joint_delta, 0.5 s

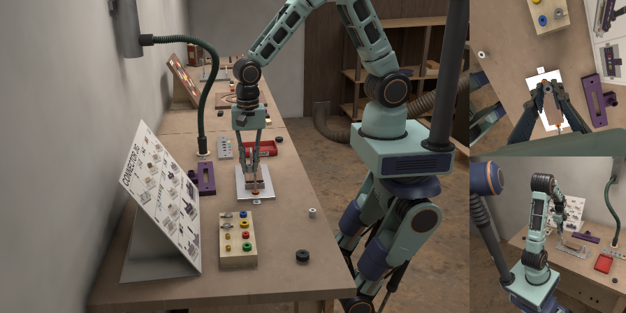R joints -7 23 6 114 -3 43 -74, 461 89 983, 1 0 -100, 100 -2 1, 19. Torso joints 398. Base. Camera 515 1208 1503, -1 -92 -40, -100 3 -5

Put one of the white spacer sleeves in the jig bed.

R520477498534499495473494
